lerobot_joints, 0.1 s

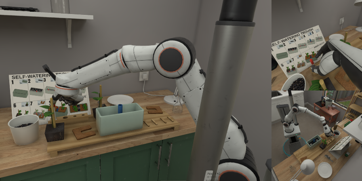R joints -64 28 88 -80 46 140, 524 657 186, 30 66 -69, 91 -42 0, 22, tips 21 36 177, 22 97 178, 9 62 105, -14 57 94, -31 55 85. Torso joints 527. Base. Camera -339 318 579, 93 -6 -35, -5 -100 5
{"j1.pos": -63.9, "j2.pos": 28.4, "j3.pos": 87.8, "j4.pos": -80.2, "j5.pos": 45.5, "j6.pos": 139.8, "grip.pos": 16, "thumb_x.pos": 21.1, "thumb_y.pos": 35.9, "thumb_z.pos": 176.6, "index_x.pos": 21.6, "index_y.pos": 97.0, "index_z.pos": 178.4, "middle_x.pos": 9.0, "middle_y.pos": 61.8, "middle_z.pos": 104.9, "ring_x.pos": -14.1, "ring_y.pos": 57.3, "ring_z.pos": 93.6, "little_x.pos": -30.6, "little_y.pos": 55.0, "little_z.pos": 84.9, "t1.pos": 526.8, "forward.pos": 0.0, "left.pos": 0.0, "turn_left.pos": 0.0}

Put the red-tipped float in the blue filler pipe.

{"j1.pos": -63.8, "j2.pos": 31.5, "j3.pos": 83.8, "j4.pos": -79.8, "j5.pos": 45.4, "j6.pos": 139.4, "grip.pos": 16, "thumb_x.pos": 21.2, "thumb_y.pos": 36.0, "thumb_z.pos": 176.6, "index_x.pos": 21.4, "index_y.pos": 96.9, "index_z.pos": 178.5, "middle_x.pos": 8.3, "middle_y.pos": 61.9, "middle_z.pos": 104.8, "ring_x.pos": -14.5, "ring_y.pos": 56.9, "ring_z.pos": 93.3, "little_x.pos": -30.2, "little_y.pos": 54.9, "little_z.pos": 84.9, "t1.pos": 526.8, "forward.pos": 0.0, "left.pos": -0.1, "turn_left.pos": 0.0}
